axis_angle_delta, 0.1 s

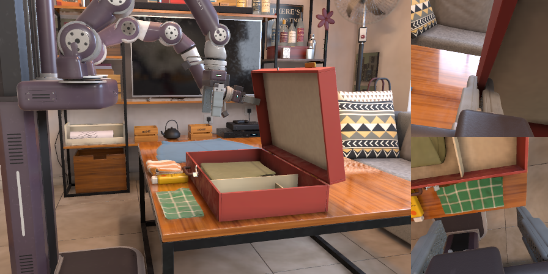R 432 -202 309, -8 0 -100, 4 -100 0, 94. L 737 199 300, 97 0 -25, 0 -100 0, 8. Base. Camera 174 -1239 423, 22 96 -18, 97 -23 0

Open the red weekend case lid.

right position: 0.1 0.1 0.0; rotation: -0.15 -0.95 -0.26 0.2
left position: 2.5 0.4 -0.3; rotation: 0.05 1.00 0.00 2.6; gripper: 0.0
base: 0.0 0.0 0.0
